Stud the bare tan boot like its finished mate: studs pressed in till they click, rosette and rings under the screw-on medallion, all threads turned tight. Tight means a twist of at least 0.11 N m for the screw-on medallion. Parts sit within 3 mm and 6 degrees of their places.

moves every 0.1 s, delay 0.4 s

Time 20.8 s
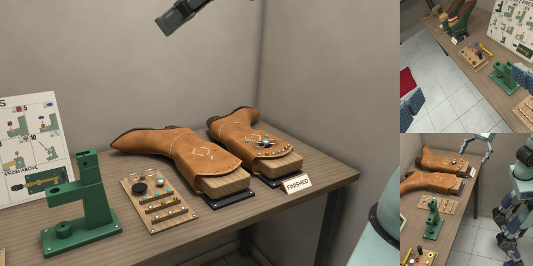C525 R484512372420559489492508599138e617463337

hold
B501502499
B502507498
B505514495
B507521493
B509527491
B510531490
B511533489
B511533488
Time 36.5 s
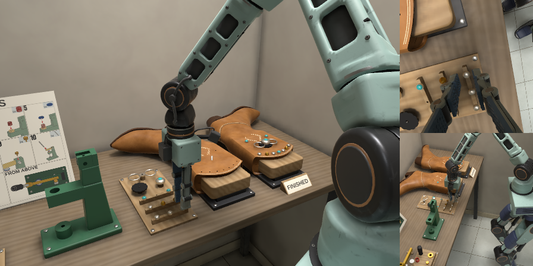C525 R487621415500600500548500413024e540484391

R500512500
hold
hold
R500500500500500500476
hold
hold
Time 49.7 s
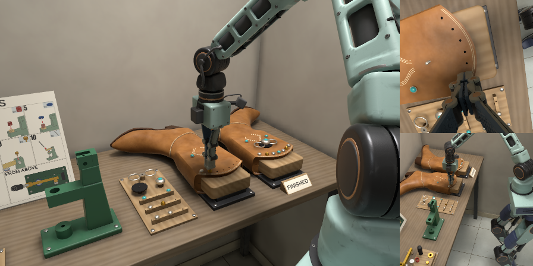C525 R505608438500600500549500413000e557483392

hold
R500518501499501500500
hold
hold
R500502500
R498489497499500500518
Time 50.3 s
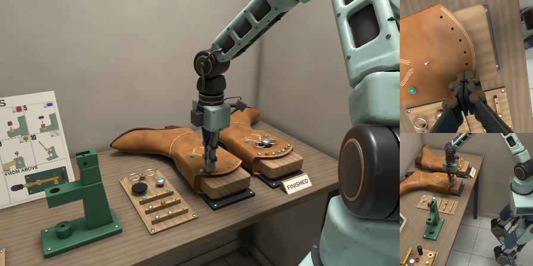C525 R505609438500600501550501413000e556484393

R486483484
R473485469
R465494462
R465500462
R466504461
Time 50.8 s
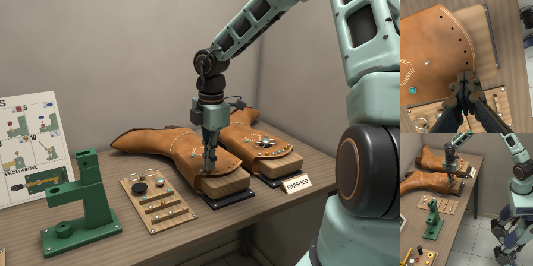C525 R505608438500600500549500413000e557483392

R468509463e478501498
R474523472
R482536482
R492535492
R498526497
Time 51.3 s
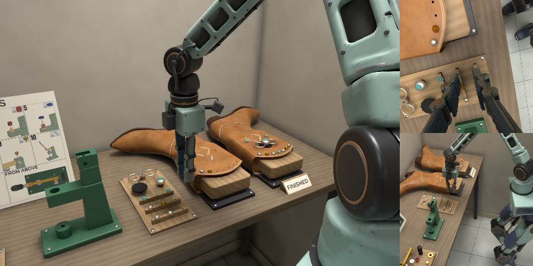C525 R488605419500600501549501413024e546477385

R501512500
R501504500
hold
hold
R500508501
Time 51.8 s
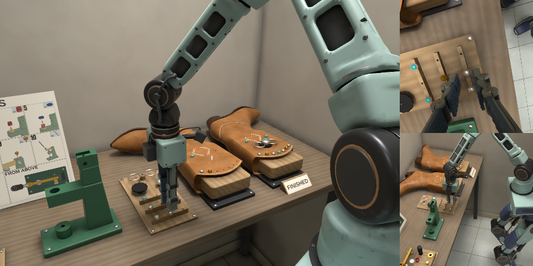C525 R479619410500600501549500413024e535484390

R500515501
R500512500
R500505500
hold
hold
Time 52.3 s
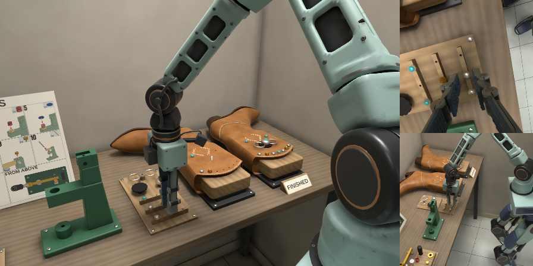C525 R480622410500600501549501413024e534485391

R500500500500500500476
hold
hold
hold
hold
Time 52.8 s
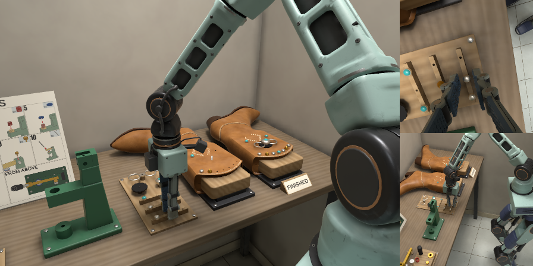C525 R480625410500600501549501413024e533487392

hold
R500498500
R500489500
R500478500
R502465501
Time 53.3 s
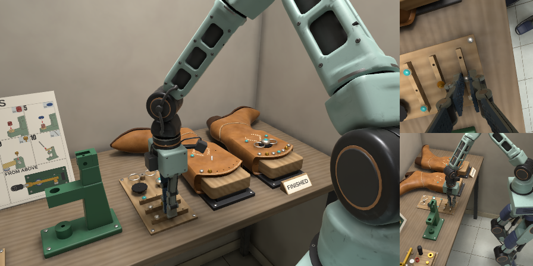C525 R480625410500600501549501413011e533487392

R506458505
R516464515
R526475526
R533488532
R534497534e526504508
